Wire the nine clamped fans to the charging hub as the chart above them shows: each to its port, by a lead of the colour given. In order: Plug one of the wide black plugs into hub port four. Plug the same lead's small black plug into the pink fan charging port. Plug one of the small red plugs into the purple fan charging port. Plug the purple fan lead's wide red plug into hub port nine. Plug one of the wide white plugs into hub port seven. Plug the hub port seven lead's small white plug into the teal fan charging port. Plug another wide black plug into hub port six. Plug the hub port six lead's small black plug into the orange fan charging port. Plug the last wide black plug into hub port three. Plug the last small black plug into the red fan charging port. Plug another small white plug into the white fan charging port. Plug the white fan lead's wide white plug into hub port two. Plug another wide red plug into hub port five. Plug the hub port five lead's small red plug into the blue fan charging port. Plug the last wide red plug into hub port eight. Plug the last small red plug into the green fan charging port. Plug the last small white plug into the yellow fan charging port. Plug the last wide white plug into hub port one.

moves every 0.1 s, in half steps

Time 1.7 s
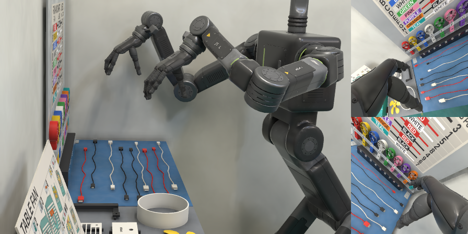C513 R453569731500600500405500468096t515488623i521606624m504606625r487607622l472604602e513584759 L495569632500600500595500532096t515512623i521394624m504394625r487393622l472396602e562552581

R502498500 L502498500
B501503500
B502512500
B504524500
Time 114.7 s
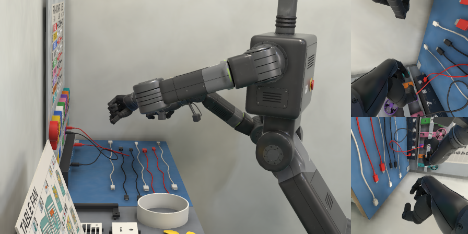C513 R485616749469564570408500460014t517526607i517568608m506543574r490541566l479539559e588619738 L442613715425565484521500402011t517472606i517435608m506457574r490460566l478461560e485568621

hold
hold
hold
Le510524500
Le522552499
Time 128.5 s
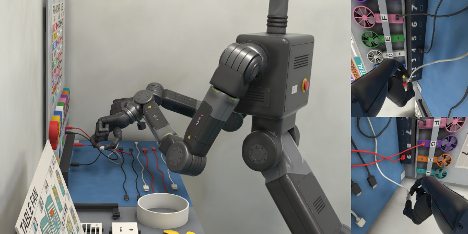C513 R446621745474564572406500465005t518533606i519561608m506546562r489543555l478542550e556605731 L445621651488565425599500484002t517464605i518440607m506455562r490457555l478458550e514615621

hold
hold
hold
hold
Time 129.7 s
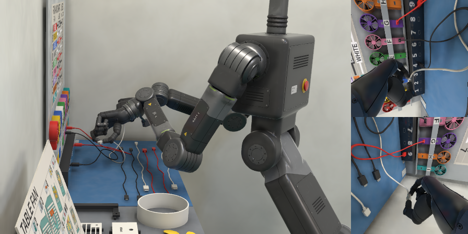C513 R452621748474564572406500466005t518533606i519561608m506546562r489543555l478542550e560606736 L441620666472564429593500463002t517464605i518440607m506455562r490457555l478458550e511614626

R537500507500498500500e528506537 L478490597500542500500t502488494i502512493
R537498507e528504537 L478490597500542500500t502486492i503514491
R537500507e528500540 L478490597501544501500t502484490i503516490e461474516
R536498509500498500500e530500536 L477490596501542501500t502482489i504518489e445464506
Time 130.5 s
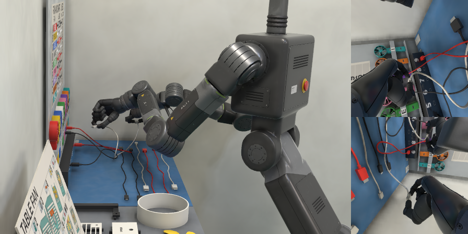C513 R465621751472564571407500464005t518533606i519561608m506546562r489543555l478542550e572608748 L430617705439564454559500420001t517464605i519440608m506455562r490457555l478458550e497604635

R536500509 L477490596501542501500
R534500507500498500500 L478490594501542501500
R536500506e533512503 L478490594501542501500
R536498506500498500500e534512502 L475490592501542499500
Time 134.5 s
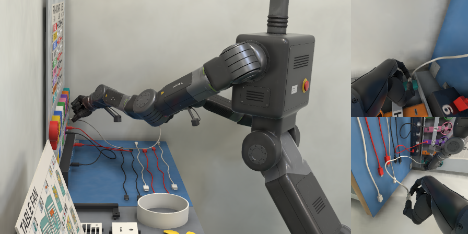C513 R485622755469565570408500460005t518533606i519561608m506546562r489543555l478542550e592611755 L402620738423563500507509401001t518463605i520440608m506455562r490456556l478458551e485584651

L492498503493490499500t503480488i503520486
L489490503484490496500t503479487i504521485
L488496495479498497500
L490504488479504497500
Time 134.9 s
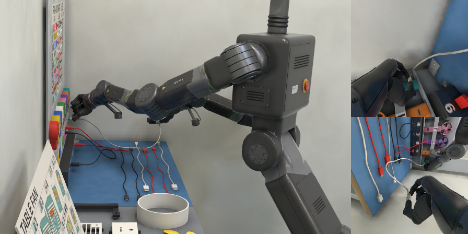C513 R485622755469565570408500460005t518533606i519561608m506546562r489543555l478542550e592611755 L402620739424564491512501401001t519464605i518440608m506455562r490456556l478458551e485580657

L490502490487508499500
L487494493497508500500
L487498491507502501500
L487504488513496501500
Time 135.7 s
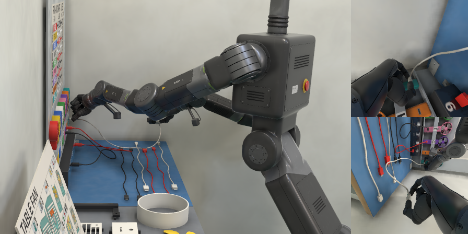C513 R485622756469565570408500460005t518533606i519561608m506546562r489543555l478542550e592611755 L401620739424564493510500400001t520464605i518440607m506455562r490456556l478458551e485580656

hold
hold
L491498495t499489494i502512494
L494498497t500499500i500501500
L499498499t500501500i500499500
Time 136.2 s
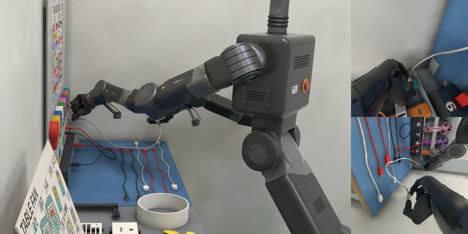C513 R485622755469565570408500460005t518533606i519561608m506546562r489543555l478542550e592611755 L401620739424564493510500400001t520464605i518441608m506455562r490456556l478458551e485580656

L501498499t500502500i500498500
L507502498t500502501i500498500
L513502501
L518504501t500501500
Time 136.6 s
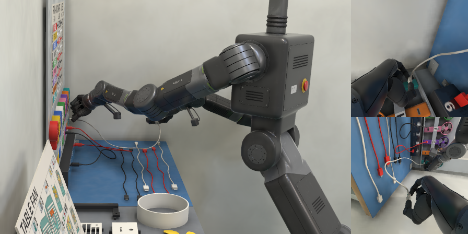C513 R484622755469565570408500460005t518533606i519561608m506546562r489543555l478542550e592611755 L401620738424564492510500400005t520466606i518438608m506455562r490456556l478458551e485581656

L521502501m500501502r500501501l500501501
L521502501t499501500m500501504r500501502l500501503
L518500501m500502507r500503504
L513498501t498502501m500501507r500503504l501502503
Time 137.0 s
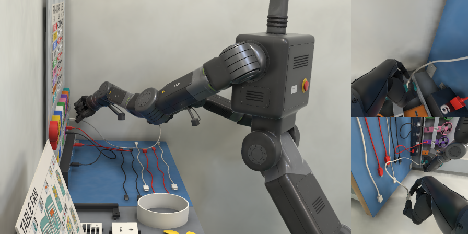C513 R485622755469565570408500460005t518533606i519561608m506546562r489543555l478542550e592611755 L405621739424564492510500400005t519467606i518438608m506456567r490458559l478459553e486583654

Lm500500506r500502504l501501505
Lm500500504r501502503
Lm500500503r500500502l500500503
Lr500500502l500500502
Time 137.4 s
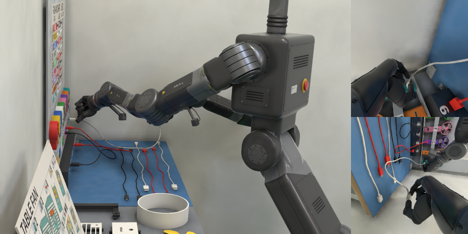C513 R485622755469565570408500460005t518533606i519561608m506546562r489543555l478542550e592611755 L406621739424564492510500400006t518469607i518438608m506457573r490461563l478461558e486584654

hold
Lt500497500i500503500r500499503
Lt499495500i500505500r500499502
Lt500495500
Li501504500
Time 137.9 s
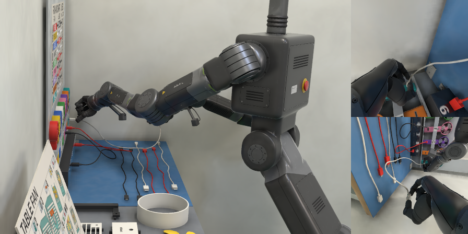C513 R485622755469565570408500460005t518533606i519561608m506546562r489543555l478542550e592611755 L406621739424564492510500400000t517464607i518442608m507457574r490460566l478461559e486584654

Li500502500
Lt500499500
Lt500501499i500502499
Lt500498497i501505497m500500498r500500498l501500498
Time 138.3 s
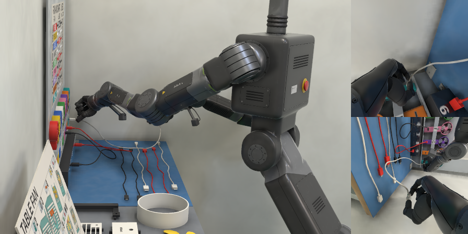C513 R485622755469565570408500460005t518533606i519561608m506546562r489543555l478542550e592611755 L406621739424564492510500400000t518463606i519444608m507457574r490460566l478461559e486584654

Lt500500499i500501500m499500500r499500500l501500500
Lt500499501i500498501m500500501r500500501
Lr500500501l500500501
L497496497
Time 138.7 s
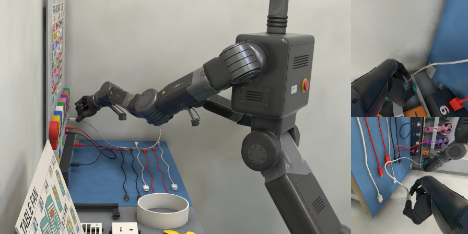C513 R485622755469565570408500460005t518533606i519561608m506546562r489543555l478542550e592611755 L406621739424564492510500400000t518462606i519444608m507457574r490460566l479461559e486584654

L494496497
L490496496
L490498496
Rt502510495i501490494r500500501l500500501 L487498493
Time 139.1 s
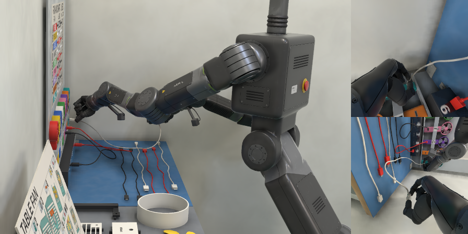C513 R485622755469565570408500460005t518533606i519561608m506546562r489543555l478542550e592611755 L405621739424565492510500400000t519462606i519443608m507457574r490460566l479461560e486583655

L486496492
L481494491t498501501
L481492491t497501501i499501500
L480496492t497502501i499500500
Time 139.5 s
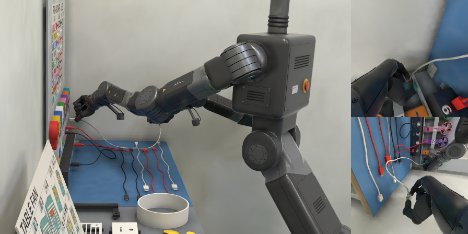C513 R485622756469565570408500460005t519533606i518561608m506546562r490543556l478542551e592611755 L404621739424565493509500400000t520461605i519444607m507457574r490460566l479461560e486582655

L483502492t498499500i500502499m500500499r500500499l500500499
L484504491t498496499i501504498m500500497r500500497l500500497
L490500490t498493497i501507497l501500497
Lt499492497i501507497m500500497r500500497
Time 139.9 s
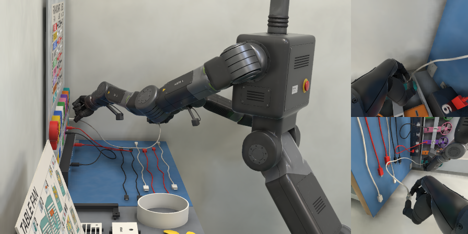C513 R485622755469565570408500460005t519533606i518561608m506546562r490543556l478542551e592611754 L403621739424564493510500400000t520461605i519444606m507457572r490460564l479461557e486582655

Lm500500497r500500497l501499498
Lm500500497l501499498
Lm500500497r500500497l500500498
Lt499493497m500500497l500500498
L491500492t499495498i501505498m500500499
L494500492t498501500i500499500m500500502r500500502l501500502
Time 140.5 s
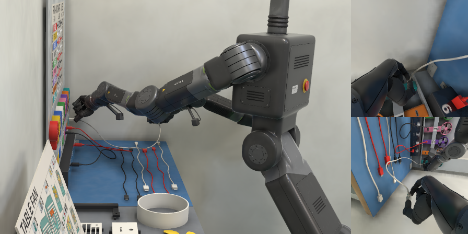C513 R485622755469565570408500460005t519533606i518561608m506546562r490543556l478542551e592611755 L403621739424564493509500400000t520461605i519444606m507457567r490460559l479460553e485582655

L497500494t498508501i499493501m500502504l500501504
L501500496t498511503i499490502m499500506r500499505
L508496497t498512504i498490502
L515492498t498507501m500499503r500499503l500500502
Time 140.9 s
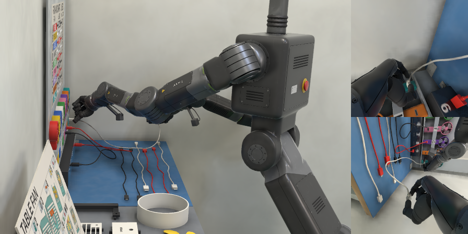C513 R485622755469565570408500460005t519533606i518561608m506546562r490543556l478542551e592611755 L403621739424564492510500400007t518469607i518437607m506457572r490460563l478461557e486583654

L527480500t499501499i499499500r500500502
L537470501i500501500l500500502
L551464498500498500500
L563464490500494500500
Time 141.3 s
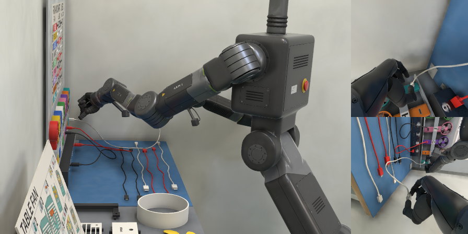C513 R485622755469565570408500460005t519533606i518561608m506546562r490543556l478542551e592611755 L410617739424564492510500401012t517472606i517434608m507457574r490460566l478461559e486586651

L578468480500488500500
L591474472500482500500e523542472
L598480468500480500500
L598482468497480500500
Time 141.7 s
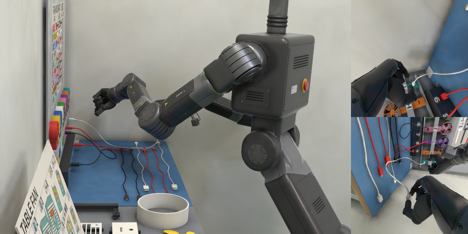C513 R485622755469565570408500460005t519533606i518561608m506546562r490543556l478542551e592611755 L427612734425564485519500402012t517472606i517434608m507457574r490460566l478461560e491594645

L584484471497484500500
L564488478500488500500
Rt500510495 L538492486500492500500
L518496492
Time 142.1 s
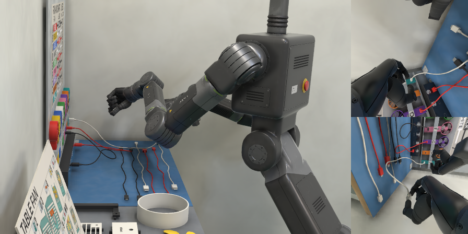C513 R485622755469565570408500460005t519533606i518561608m506546562r490543556l478542551e592611755 L440609729426564479528500404012t517472606i517434608m507457574r490460566l478461560e495600644

hold
hold
hold
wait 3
R501496496
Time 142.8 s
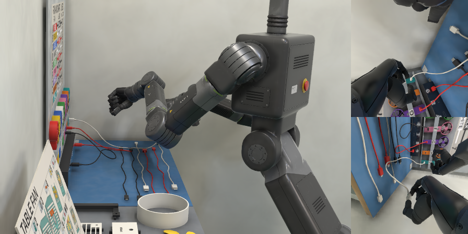C513 R485622755469565570408500460005t519533606i518561608m506546562r490543556l478542551e592611755 L440609729426564478528500404012t517472606i517434608m507457574r490460566l478461560e495600644

hold
hold
R501498499
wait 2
B499500506
B499499518
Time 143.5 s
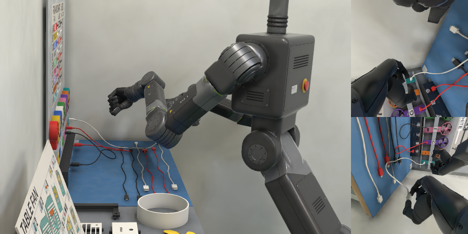C513 R484622755469565570409500459005t519533606i518561608m506546562r490543556l478542551e591611754 L440609729427564478529500404012t517472606i517434608m507457574r490460566l478461560e496600643

B498499531
B497498543
L501498499 B496498552
B496498562
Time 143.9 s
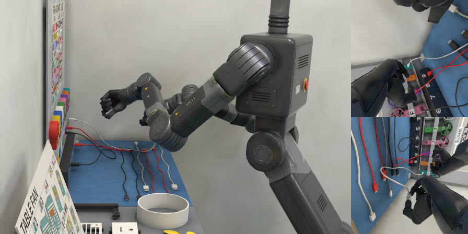C513 R476622743461565566414500449005t519533606i518561608m506546562r490543556l478542551e582611755 L435609712430564469540500408012t517472606i517434608m507457574r490460566l478461560e500600634

B495498570
B495497575
B495496578
B495497579
